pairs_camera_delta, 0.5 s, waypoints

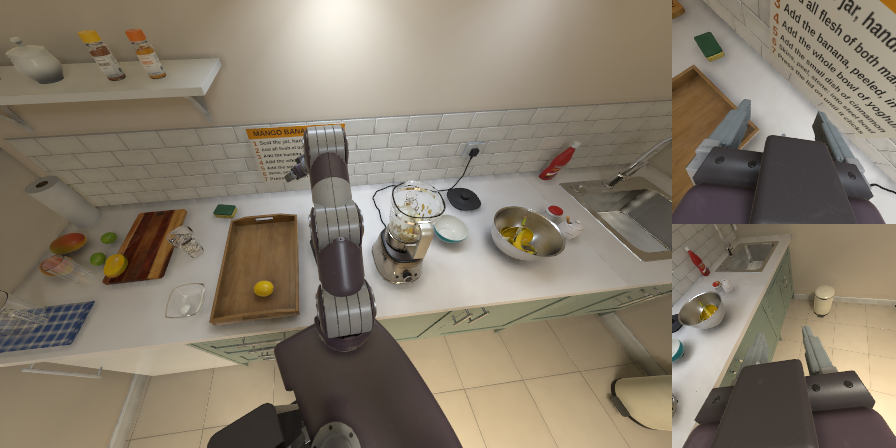R 629 367 317, 78 -3 63, 47 70 -54, 51. L -160 -211 928, -48 1 88, 74 -54 40, 90. Base. Head 62 52. Camera 1776, 0 -62 -79

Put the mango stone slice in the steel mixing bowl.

R: position x=+0 y=+0 z=+0 | L: position x=+0 y=+0 z=+0 | base forward=-152 left=+61 turn_left=-0.1 | head pan=-0.1 tilt=+0.0
